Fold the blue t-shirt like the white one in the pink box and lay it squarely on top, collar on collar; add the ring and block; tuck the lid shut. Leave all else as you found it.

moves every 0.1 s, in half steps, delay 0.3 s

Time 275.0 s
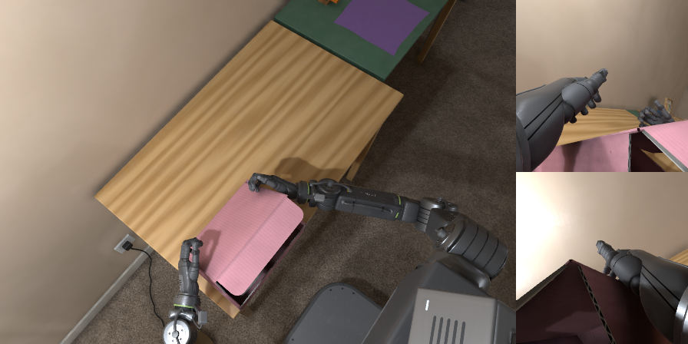C567 R489735327418500443445473579000t554580567i519568588m504571593r489566589l471557577e610745317 L462732291566534567556538426000t554420567i520432588m504429594r489434589l473442577e470723175

Rl499499499 L521498496482530522500
L521498498483532524500
Rl498499499 L521498498483532524500
L520498499485530523500
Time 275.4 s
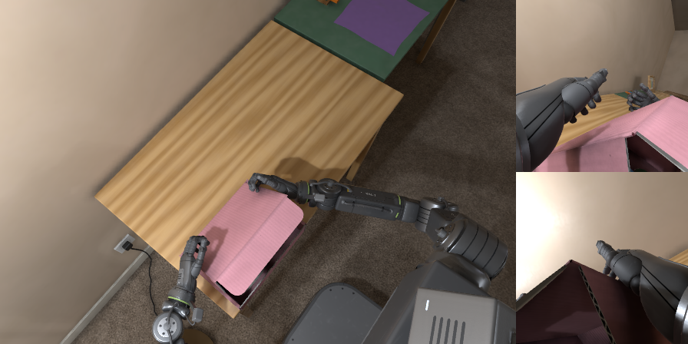C567 R489735327418500443445473579000t554580567i519568588m504571593r489566589l470557577e610745317 L465733290571548552538536415000t554420567i520432588m504429594r489434589l473442577e464716178

L518500500485526519500
L516500501487524518500
Rl498499500 L518502500488522517500
L516504501488520517500
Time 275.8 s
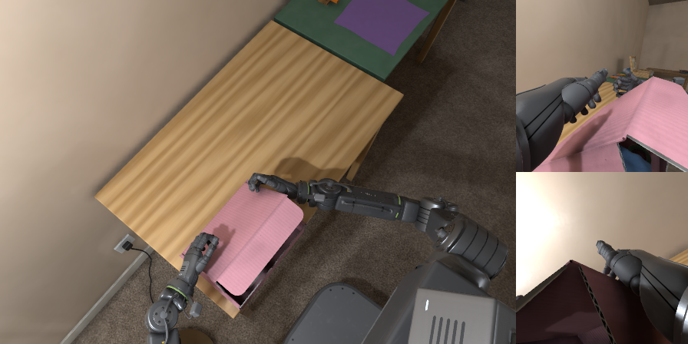C567 R489735327418500443445473579000t554580567i519568588m504571593r489566589l470557576e610745317 L469734290571564531514530406000t554420567i520432588m504429594r489434589l473442577e460710183

Rl498498500 L514506502487520515500
L511506504489520514500
L508508503494514510500
L504512500
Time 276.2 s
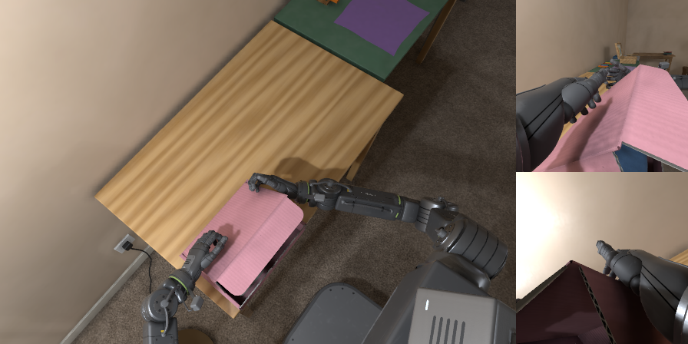C567 R489735327418500443445473579000t554580567i519568588m504571593r489566589l469557577e610745317 L471735289567571518501524403000t554420567i520432588m504429594r489434589l473442577e458707187

L502514499
L502516499
L502518499
L502522499
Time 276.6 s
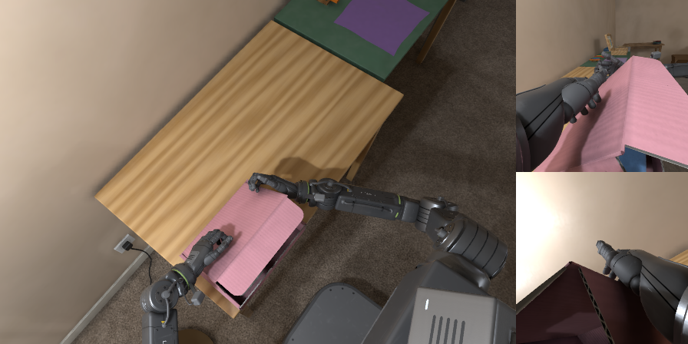C567 R489735327418500442445472579000t554580567i519568588m504571593r489566589l469556577e610745317 L472737290565575512494521402000t554420567i520432588m504429594r489434589l473442577e457707190

L502526499
Rl501501500 L502526499
Rl504502500 L502518499
Rl505502500
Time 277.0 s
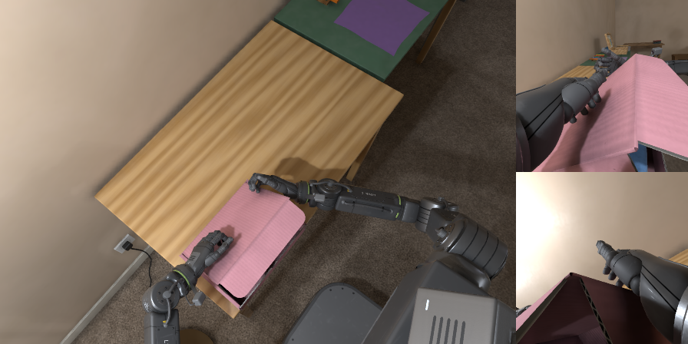C567 R489736327418500443445473579000t554580567i519568588m504571593r489566589l468555576e610745317 L471741290565575512494521403000t554420567i520432588m504429593r489434589l473442577e458709191

hold
hold
R510484497513504498500
R520470495528510497500
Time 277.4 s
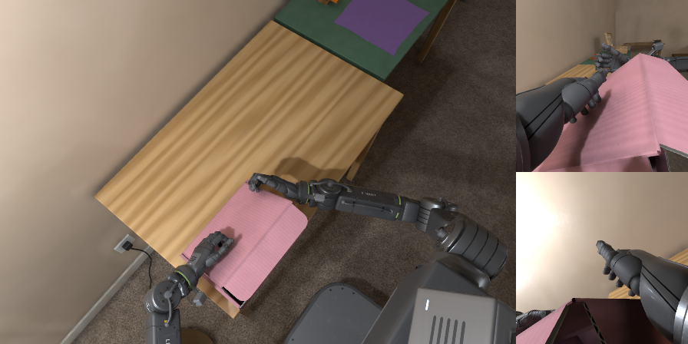C567 R489735327418500443445473579000t554580567i519568588m504571593r489566589l473557576e610745317 L471743290565575513494522403000t554420567i520432588m504429593r489434589l473442577e459710191

R527462491536512496500
R530462488538512496500
R528470484538512496500 Lm500501501
R528476479538514496500
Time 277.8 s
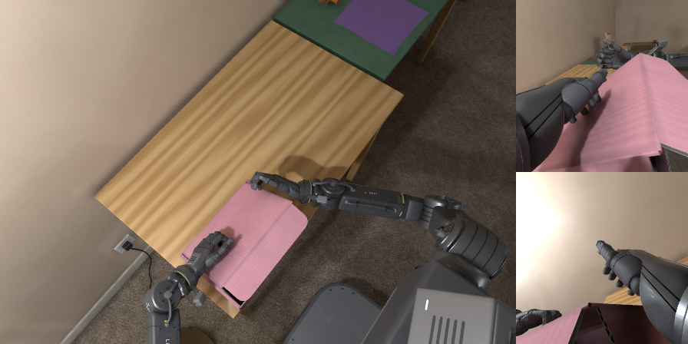C567 R492732326416508447448464577000t554580567i519568588m504571593r489566589l473557576e613742319 L471743290565575513494522403000t554420567i520432588m504429593r489434589l473442577e459710191

R526482476540514496500
R526488471540514496500
R526492467542512495500 Lm500502501
R525494461542512495500
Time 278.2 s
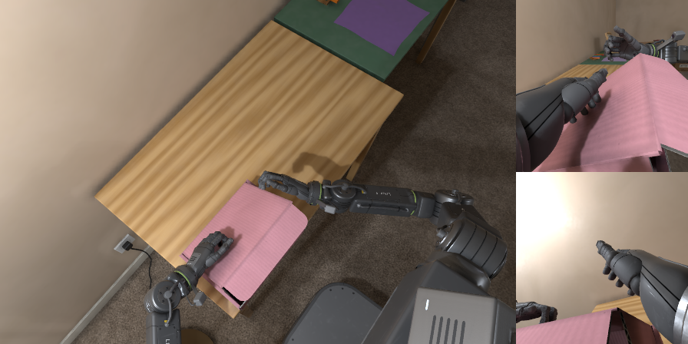C567 R496728323412522458453447571000t554580567i519568588m504571593r489566589l473557576e619739321 L471743290565575513494522403000t554420567i520432588m504429593r489434589l473442577e459710191

R524494454542514495500
R523494453540514496500
R523496448540514496500
R521496447540512496500e509496491
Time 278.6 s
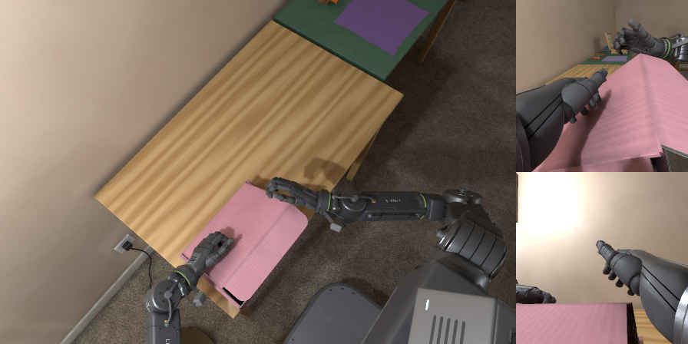C567 R501727317410535474456432558000t554580567i519568588m504571593r489566589l473557576e624738320 L471743290565575513494522403000t554420567i520432588m504429593r489434589l473442577e459710191

R520496445542512495500
R517498445542512495500 Lm500501500
R515504437540514496500
R511512428538514496500
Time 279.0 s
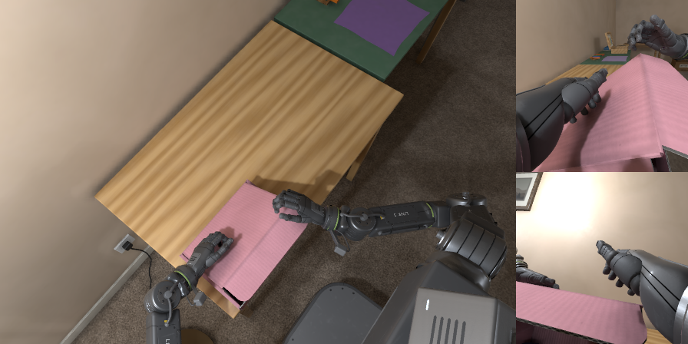C567 R504727309410542492458420543000t554580567i519568588m504571593r489566589l473557576e626737318 L471743290565575513494521403000t554420567i520432588m504429594r489434589l473442577e459709191

R506522419538512495500e489534443
R503530416538512495500e487534437
R498536425538512495500e487530437
R495536440538510495500 Lm499501500
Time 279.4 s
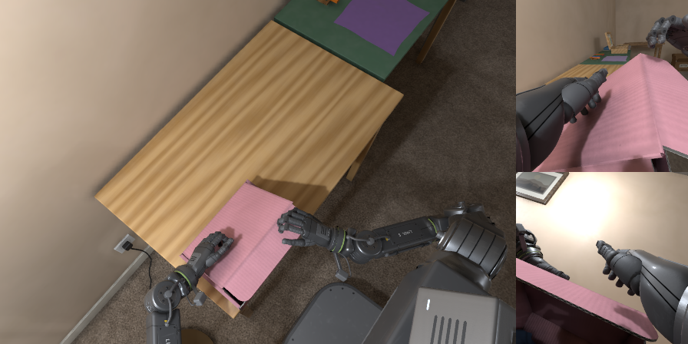C567 R506729297411545511459412525000t554580567i519568588m504571593r489566589l473557576e626742309 L471743290565575512494521402000t554420567i520432588m504429593r489434589l473442577e459709191

R493530459530508496500
R493524477519506497500
R493520490513504498500 Lm500502500
R494518496510502497500
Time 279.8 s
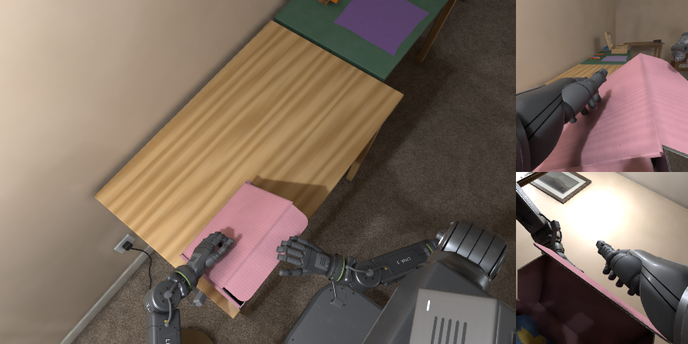C567 R505735286414543527457410508000t554580567i519568588m504571593r489566589l473557576e623747299 L471743290565575512494521403000t554420567i520432588m504429593r489434589l473442577e459709191

R494518501
R496520504504500500500
R496518504
R496518504
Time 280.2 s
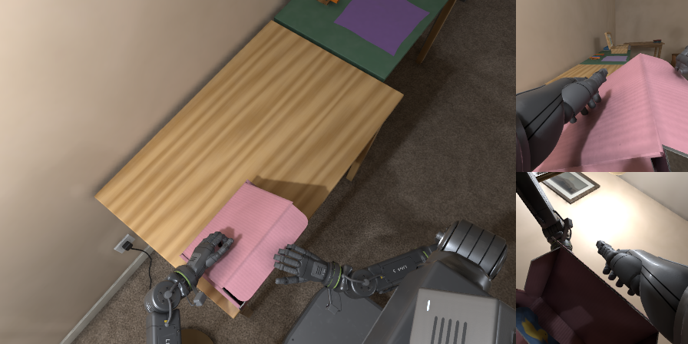C567 R504739285415542532456410502000t554580567i519568588m504571593r489566589l473557576e622748298 L471743290565575512494521403000t554420567i520432588m504429593r489434589l473442577e459709191

R496514504r500499500
R494514505
R494514505
R495512507
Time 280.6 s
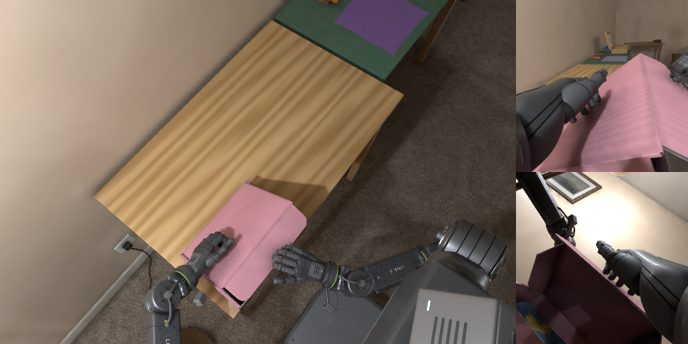C567 R503742286415541533457410501000t554580567i519568588m504571593r489566589l473557576e621748299 L471743290565575512494521402000t554420567i520432588m504429593r489434589l473442577e459709191

R495512507
R493510508 L502500499
R492510506r500499501
R492508506m500500501
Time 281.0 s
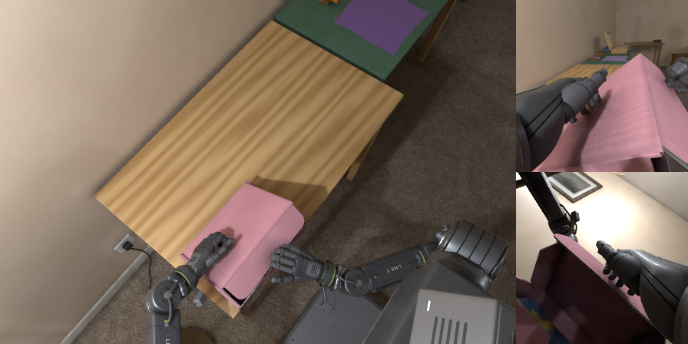C567 R501744287415541533457410501000t554580567i519568588m504571593r489566588l473557576e620748300 L471743290565575512494521402000t554420567i520432588m504429593r489434589l473442577e459709191

R494506505
hold
hold
hold
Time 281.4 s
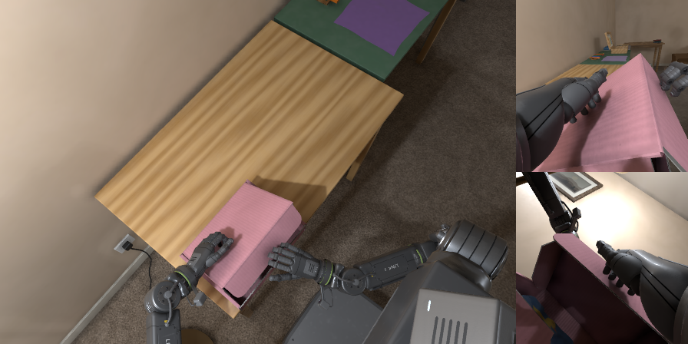C567 R500745288415541533457410501000t554580567i519568588m504570593r489565589l473557576e618748300 L471743290565575512494521402000t554420567i520432588m504429593r489434589l473442577e459709191

R499504503r500501501 L504500498
R497508504 L504502498
R496512504 L505502497499500503500m501502500
R496514504 L507504496
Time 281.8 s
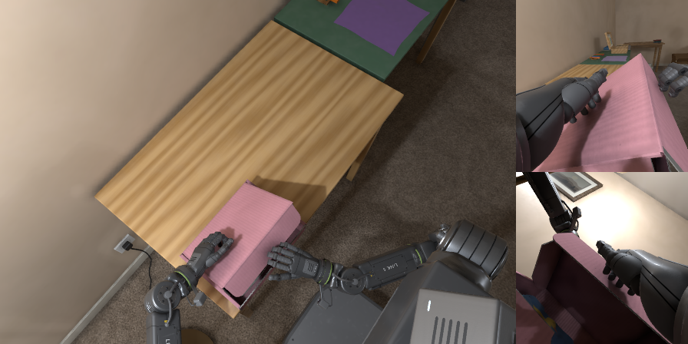C567 R500746288415541533457410502000t554580567i519568588m504570593r489565589l473557576e618748300 L471743290565575512494521403000t554420567i520432588m504429593r489434589l473442577e459709191

R497516504 L507504496
R499516503 L506506495
R498520501r500501500 L506510495499500503500
R500524500 L507514496500498504500
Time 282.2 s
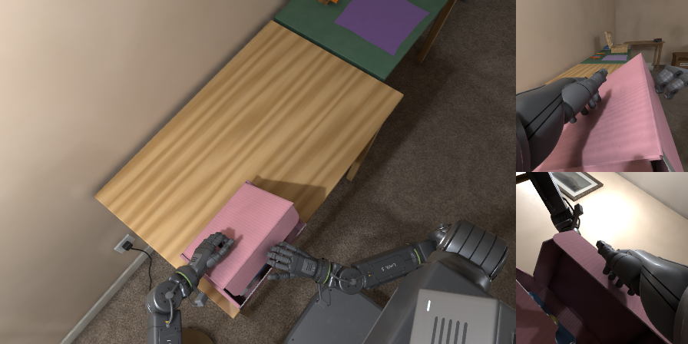C567 R499748289415541533457410501000t554580567i519568588m504571593r489565589l473557576e618748301 L472744289564575512494521402000t554420567i520432588m504429593r489434589l473442577e459709190

R502526499 L507516496501498506500
R502528499 L507518496r500501500
R502528499r500501501 L507520496500500504500m499501501
R504526498 L507518496498500505500
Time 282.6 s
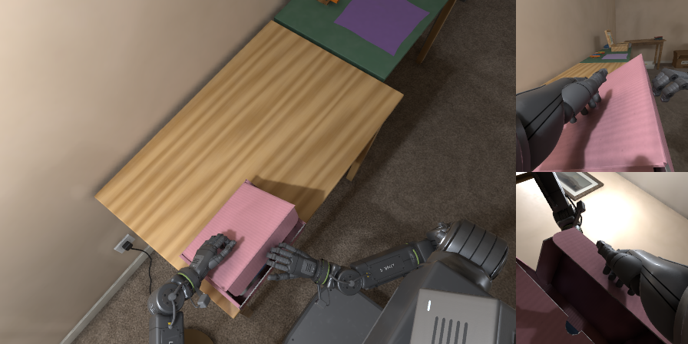C567 R499752289415541533457410501000t554580567i519568588m504570593r489565589l473557576e617748302 L473746289563577513494521402000t554420567i520432588m505430593r489434589l473442577e459710189

R504524498m501502501 L507518496498498505500
R503522496r500502500 L505516497498498505500
R503520496 L505516497500498504500
R504518496 L504514496500500504500m499500500
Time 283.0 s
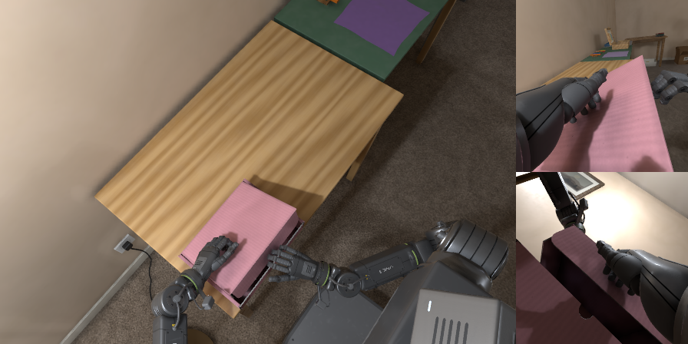C567 R500757288415541533457410502000t554580567i519568588m504569593r489565589l473557576e617748302 L473748288560579514494521402000t554420567i520432588m504430593r489434588l473442577e459710189

R503512496499500498500m500503501 L504510496
Rm499503501 L504506498499500503500m500499500r500501501
L504504498
Rr500500501
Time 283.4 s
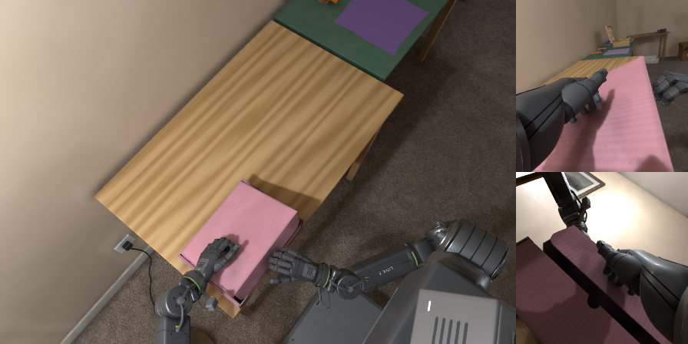C567 R501760288415542533457410502000t554580567i519568588m505570593r489567589l473557576e617748302 L474751288557581514494521403000t554420567i520432588m503430593r489434588l473442577e460711188

Rr500499500
R501498502m500503502
R507498496r500499500 Lr500502501
R513496491
R514496488
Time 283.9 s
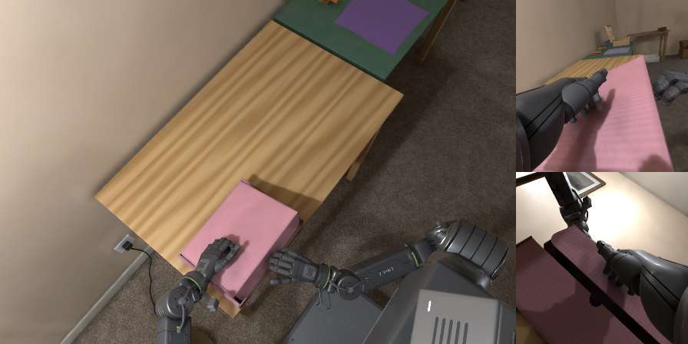C567 R501760287415542533456410502000t554580567i519568588m504570593r489566589l473557576e617748302 L474751288557581514494521402000t554420567i520432588m504430593r489433589l473442577e460710188

R514496488 L502500499
R511496490 L501498502r500502501
R508496494 L498496505
R504498496 L496496509
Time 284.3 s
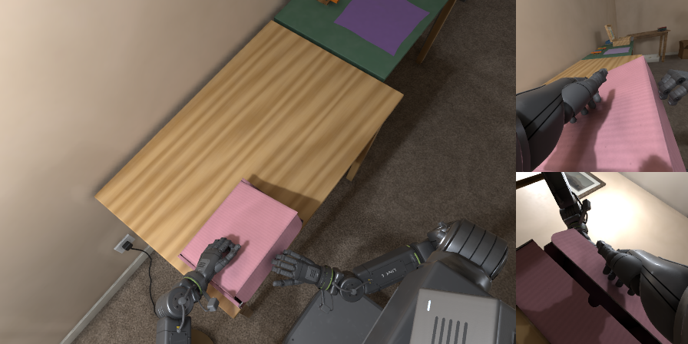C567 R504760286415542533456410502000t554580567i519568588m504572594r489566589l473557576e618748302 L474751288557581514494521402000t554420567i520432588m504430593r489434589l473442577e460710188

R504500496m500501500 L491496513
R504500498m499500500 L488496517r500499499
Rm500499499 L487500518
Rm500498499 L486504521
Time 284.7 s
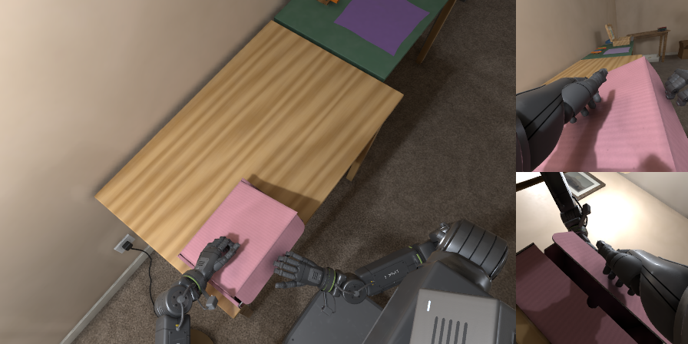C567 R504759285415542533456410502000t554580567i519568588m504573594r489566589l473557576e619748301 L472750290557581514494521402000t554420567i520432588m504430593r489436590l473442577e459710189

Rm500498499 L484508526
Rm500498500 L481514529
Rm500498500 L480516532
Rm500498500 L478520538
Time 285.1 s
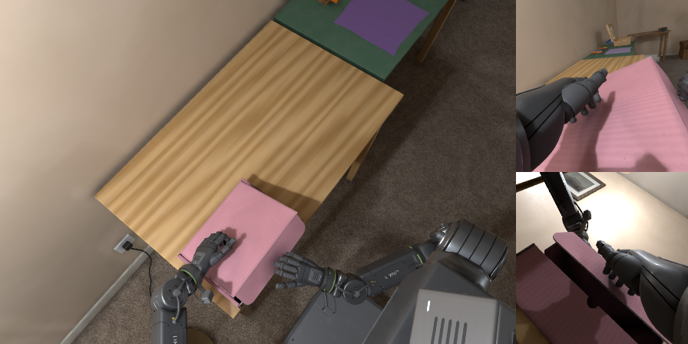C567 R504759285415542533456410502000t554580567i519568588m504572593r489566589l473557576e619748301 L470751293557581514494521402000t554420567i520432588m504430593r489435589l473442577e459711194

L478520538
Rm500498500 L486516525
L493506513
hold
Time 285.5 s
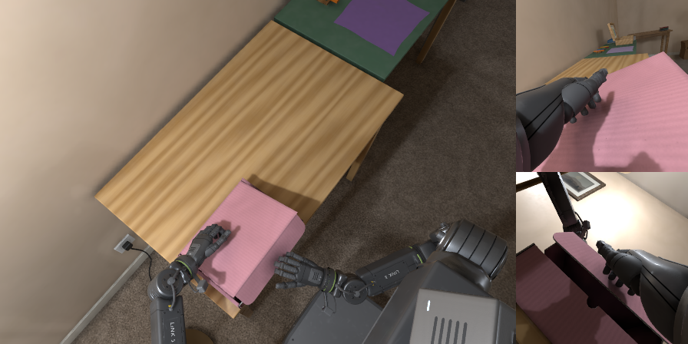C567 R504759285415542533456410502000t554580567i519568588m504571593r489566589l473557576e619748301 L466755300558581514494521402000t554420567i520432588m504430593r489435589l473442577e460713202

hold
hold
L502502499
Rm500499501 L504506498
L504508498
